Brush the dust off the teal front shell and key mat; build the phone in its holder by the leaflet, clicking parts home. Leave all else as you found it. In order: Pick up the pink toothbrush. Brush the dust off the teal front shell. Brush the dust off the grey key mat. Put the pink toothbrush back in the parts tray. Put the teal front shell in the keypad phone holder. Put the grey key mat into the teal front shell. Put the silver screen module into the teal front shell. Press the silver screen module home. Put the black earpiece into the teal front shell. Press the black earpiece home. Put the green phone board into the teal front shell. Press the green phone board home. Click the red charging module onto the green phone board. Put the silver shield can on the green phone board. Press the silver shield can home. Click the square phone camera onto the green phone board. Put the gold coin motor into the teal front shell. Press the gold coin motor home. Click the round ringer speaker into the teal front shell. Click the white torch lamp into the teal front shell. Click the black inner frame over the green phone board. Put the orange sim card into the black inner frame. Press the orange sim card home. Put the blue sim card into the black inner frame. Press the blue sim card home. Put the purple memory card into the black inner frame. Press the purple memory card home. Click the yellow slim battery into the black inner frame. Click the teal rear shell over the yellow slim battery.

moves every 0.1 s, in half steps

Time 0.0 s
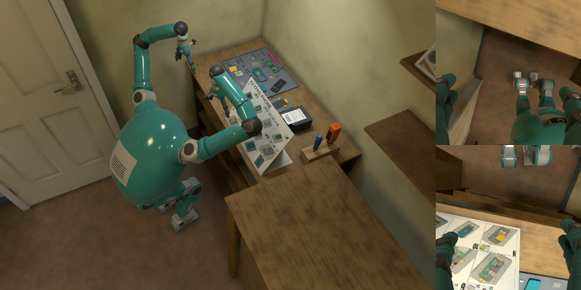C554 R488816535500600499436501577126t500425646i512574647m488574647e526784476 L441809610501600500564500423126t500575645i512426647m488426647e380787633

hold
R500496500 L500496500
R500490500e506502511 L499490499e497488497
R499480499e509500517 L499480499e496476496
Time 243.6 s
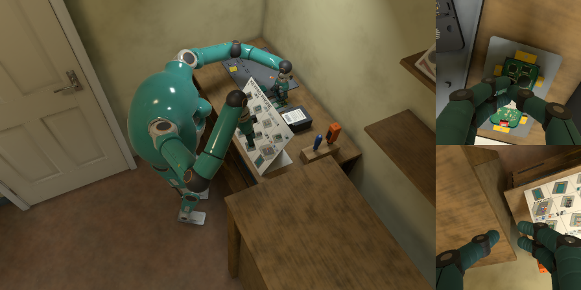C554 R522760439525597498488505599022t500480645i512519646m488519647e472744388 L576849581501600500565499424000t500507644i512494647m488497645e511791618

hold
L499504499500490500500
L499506499500482500500
L499510499500478500500
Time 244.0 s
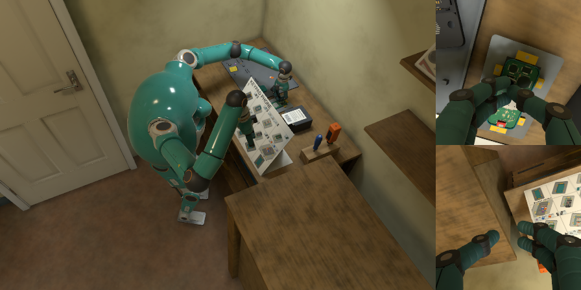C554 R522760439525597498488505599022t500480645i512519646m488519647e472744388 L576850581501600500570499428000t500507644i512494647m488497645e510792618

L499510499500478500500
L499508499500486500500
L500506500
hold
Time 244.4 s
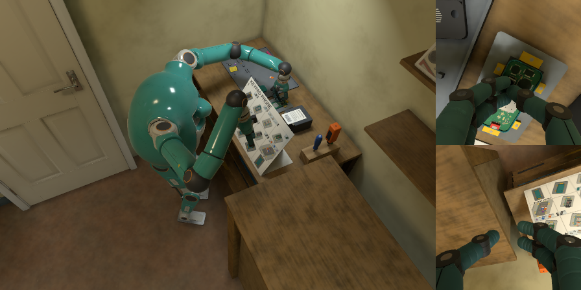C554 R522760439525597498488505599022t500480645i512519646m488519647e472744388 L576852580501600500577499436000t500507644i512494647m488497645e510793618

L500504500
L500504500
hold
L500504500
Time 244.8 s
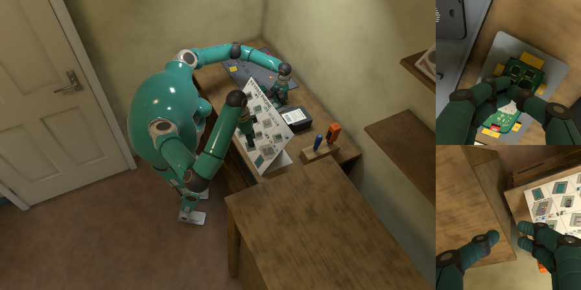C554 R522760439525597498488505599022t500480645i512519646m488519647e472744388 L576853580501600500577499436000t500507644i512494647m488497645e510793617

L500508500
L500510500
L500512500
L499514501
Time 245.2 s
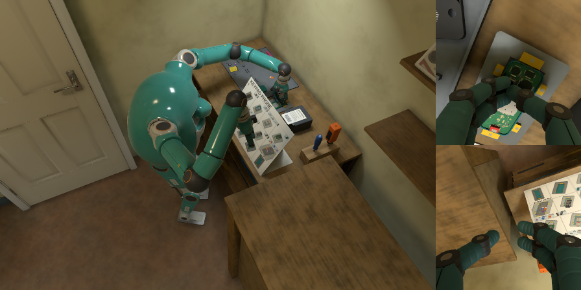C554 R521760439525597498488505599022t500480645i512519646m488519647e472744388 L576853580501600500577499436000t500506644i512494646m488497645e510793617

L499514501
hold
hold
L500506500
L500502500
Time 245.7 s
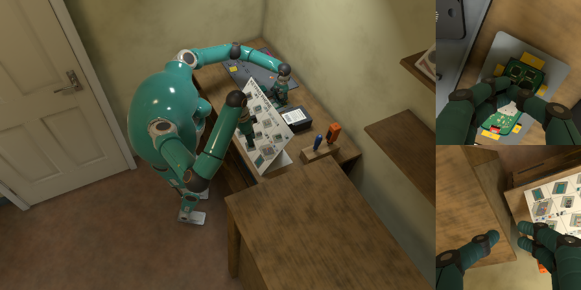C554 R522760439525597498488505599022t500480645i512519646m488519647e472744388 L576853580501600500577499436000t500506644i512494646m488497645e510794617

L501498501
L500496500
L500496500t500498499i500503499m500499500
Lt500503501i500497500m500495501
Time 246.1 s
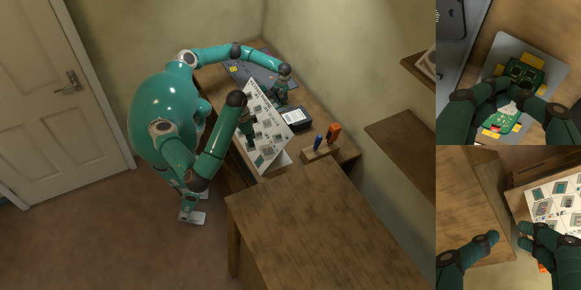C554 R522760439525597498488505599022t500480645i512519646m488519647e472744388 L576853580501600500577499436000t500507644i512494646m488497645e510793618

Lt500506501i500494500m500491501
Lt500507501i500493500
Lt500505501
Li500498500
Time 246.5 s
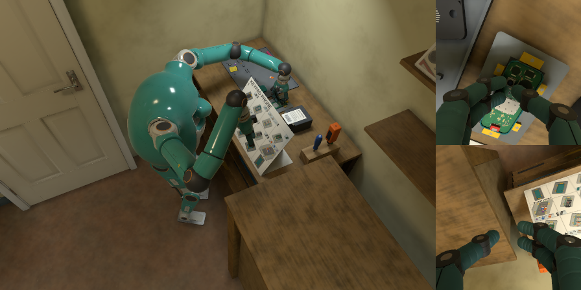C554 R522760439525597498488505599022t500480645i512519646m488519647e472744388 L576853581501600500577499436007t500513645i512489646m488489646e510793618

hold
L500498500
L500490500
L499482499
L493480487
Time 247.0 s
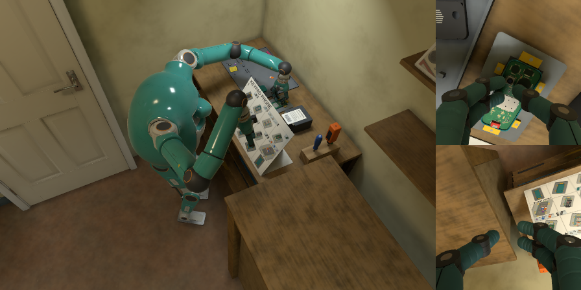C554 R522760439525597498488505599022t500480645i512519646m488519647e472744388 L576850580501600500577499436008t500513646i512488646m488488646e510792618

L484482476
L484488476
L489494483
hold
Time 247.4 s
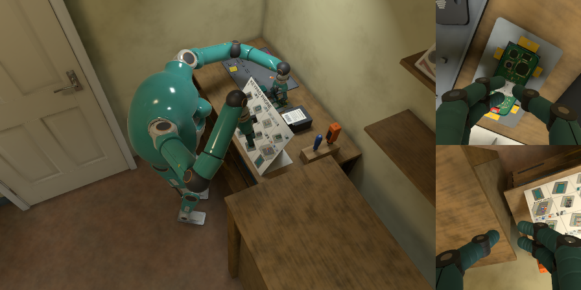C554 R522760439525597498488505599022t500480645i512519646m488519647e472744388 L573848576501600500577499436008t500513646i512488646m488488646e510791618

hold
hold
L493488513
L484476530499494501500
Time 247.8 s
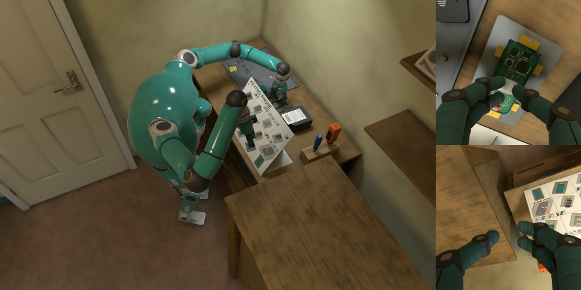C554 R522760439525597498488505599022t500480645i512519646m488519647e472744388 L572847577501600500577499436008t500513646i512488646m488488646e510791619

L472478557500470500500
L462488575500442500500
L458494585500428500500
L458498585500424500500
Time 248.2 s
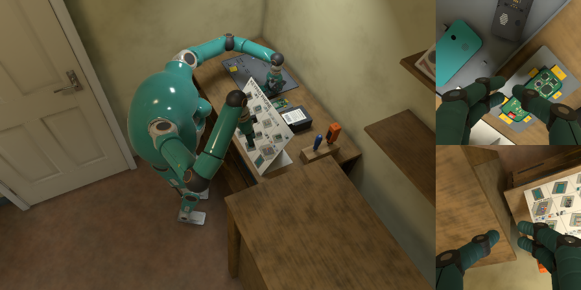C554 R522760439525597498488505599022t500480645i512519646m488519647e472744388 L565843592501600500595499468008t500513646i512488646m488488646e500787631

L458502585499422501500
L458502585499422501500
L458500585500422500500
L458500585500422500500
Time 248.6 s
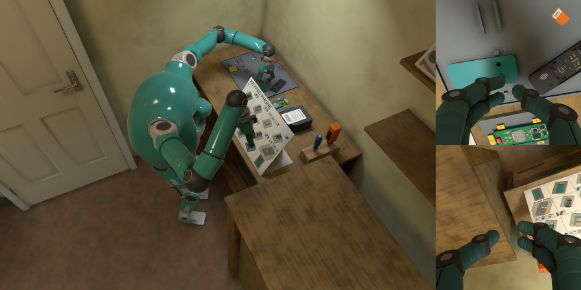C554 R522760439525597499488505599022t500480645i512519646m488519647e472744388 L556843610501600500596499526008t500513646i512488646m488488646e487782642

L458500585500422500500
L458500585501422501500
L458500585501422501500
L458500585500422500500
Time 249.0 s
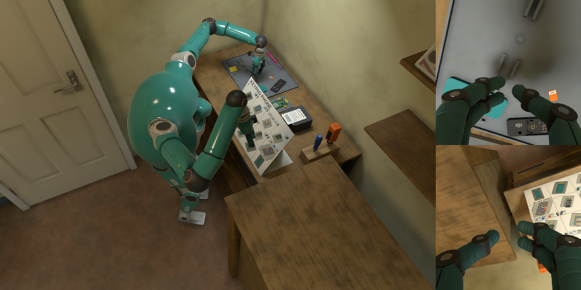C554 R522760439525597499488505599022t500480645i512519646m488519647e472744388 L546844629501600500565499576008t500513646i512488646m488488646e474773648

L458500585500422500500
L456500586500422500500
L456500586501424501500
L458500585501424501500
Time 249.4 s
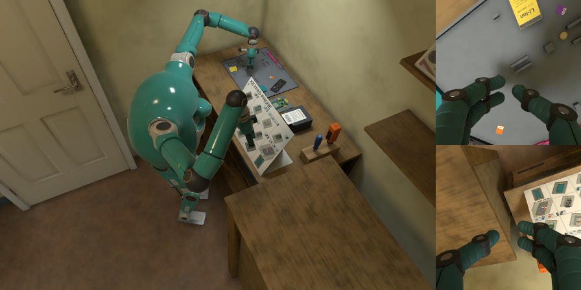C554 R522760439525597499488505599022t500480645i512519646m488519647e472744388 L537844647501600500512500599008t500513646i512488646m488488646e465762650

L458502585500422500500
L459504583500426500500
L463508574501450501500
L469514559501478501500
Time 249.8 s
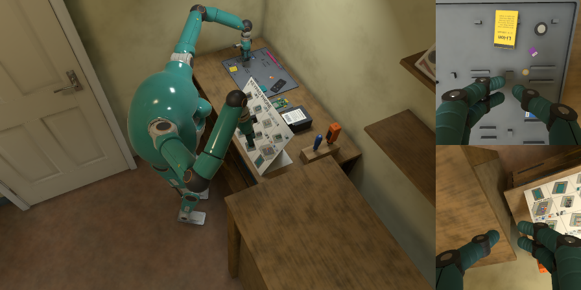C554 R522760439525597498488505599022t500480645i512519646m488519647e472744388 L528845665500600500462500592008t500513646i512488646m488488646e462756650

L479520538501494499500
L490520518501498499500
L496512507
hold
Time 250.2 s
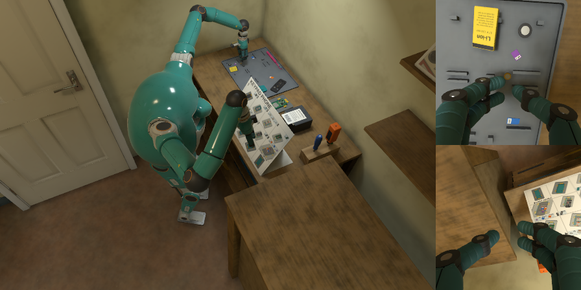C554 R522760439525597498488505599022t500480645i512519646m488519647e472744388 L526848671501600500458500591008t500513646i512488646m488488646e462757650

hold
hold
L501506499
L501512499
L504520499499502501500
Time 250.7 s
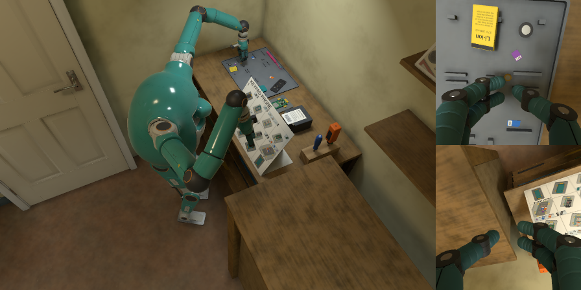C554 R522760439525597498488505599022t500480645i512519646m488519647e472744388 L526850670500600500459500591008t500513646i512488646m488488646e462758650

L504524499
L501524499
L500524500
L500518500
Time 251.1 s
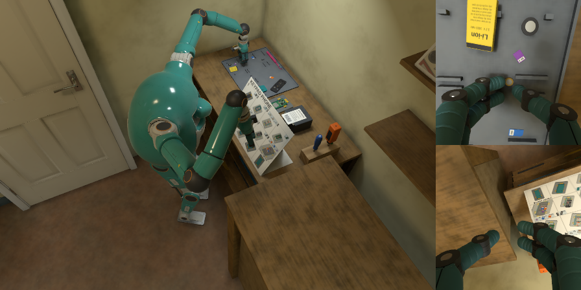C554 R522760439525597498488505599022t500480645i512519646m488519647e472744388 L526856670500600499459500591008t500513646i512488646m488488646e462763651

L500512500
L500506500
hold
hold
Lt500495500i500504500m500503500
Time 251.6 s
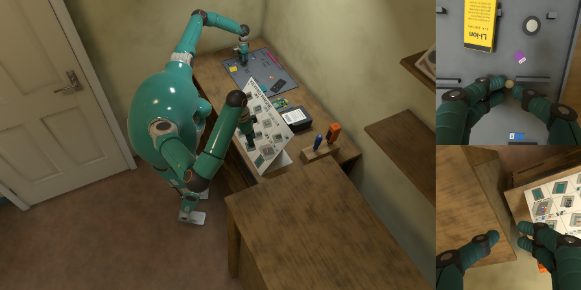C554 R522760439525597498488505599022t500480645i512519646m488519647e472744388 L526857670500600500459500591008t500513646i512488646m488488646e463764651

Lm500504500
Lt500494500i500504500
Lt500495500i500505500m500504500
Li500505500m500504500
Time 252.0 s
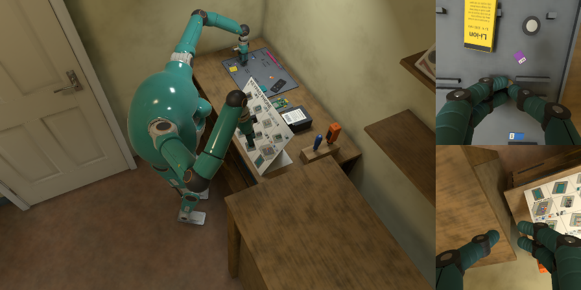C554 R522760439525597498488505599022t500480645i512519646m488519647e472744388 L526856670500600500459500591000t500508646i512492647m488492646e463764651

Lt500498499i500501500m500500501
Lt500495498i500504498m500503499
Lt500491496i500507497m500505498
hold
